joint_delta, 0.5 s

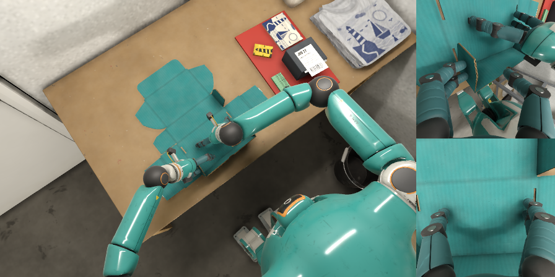R joints 89 32 -77 95 -124 81 -7, 518 -5 18, 35 -1 -94, 2 -100 2, 126, tips 0 -76 145, 12 74 147, -12 76 146. L joints 85 71 -80 107 -59 48 -60, 438 103 83, -9 -63 -77, -10 -76 64, 65, tips 0 41 145, 12 -42 147, -12 -40 146. Torso joints 448. Base. Camera 289 199 1112, 20 -15 -97, -61 -79 0

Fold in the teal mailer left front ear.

R492498494493494490498492t500501501i500500500m500489504 L513395512445508591399499t500500500i500502499m500500500 T499
